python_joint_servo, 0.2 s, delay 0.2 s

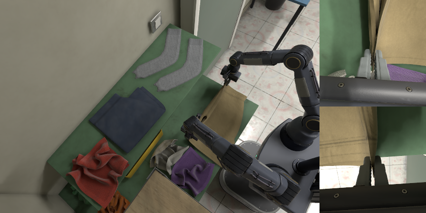R joints 1 45 -13 81 -1 53 -98, 546 -252 834, -1 17 -98, 100 -1 -1, 5. L joints -4 47 -1 83 -24 54 -71, 548 180 835, 0 0 -100, -100 1 0, 6. Torso joints 471. Base. Camera 406 490 2070, 30 -27 -91, -81 -58 -10
right.servo_j([0.009, 0.782, -0.222, 1.417, -0.020, 0.929, -1.717])
right.gripper.move(0.005)
left.servo_j([-0.077, 0.827, -0.016, 1.444, -0.424, 0.938, -1.245])
left.gripper.move(0.006)
torso.move(0.471)
base.move(0.000, 0.000, 0.000)

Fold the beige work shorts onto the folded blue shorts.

right.servo_j([0.034, 0.873, -0.210, 1.316, -0.014, 0.932, -1.723])
right.gripper.move(0.000)
left.servo_j([-0.058, 0.920, -0.014, 1.341, -0.425, 0.940, -1.265])
left.gripper.move(0.007)
